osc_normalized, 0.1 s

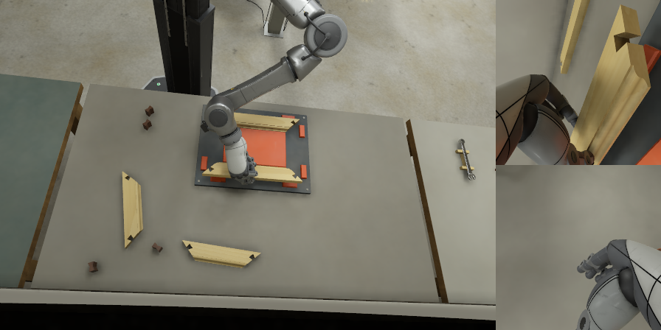R 607 -10 558, 44 88 17, 89 -45 2, 104, tips 9 -10 133, 25 112 135, 7 113 135, -11 113 131. L 394 612 73, -37 53 -76, -88 -46 11, 20, tips 14 -25 134, 16 -74 135, 7 -48 68, -11 -47 60. Base. Camera 772 671 955, -40 -9 -91, -49 86 14

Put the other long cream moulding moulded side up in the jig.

[0.000, 0.000, 0.000, 0.000, 0.000, 0.000, -1.00, 0.000, 0.000, 0.000, 0.000, 0.000, 0.000, 0.000, 0.000, 0.000, 0.000, 0.000, 0.000, -0.034, 0.005, -0.041, 0.000, 0.000, 0.000, 0.91, 0.000, 0.000, 0.000, 0.000, 0.000, 0.000, 0.000, 0.000, 0.000, 0.000, 0.000, 0.000, 0.000, 0.000, 0.000]
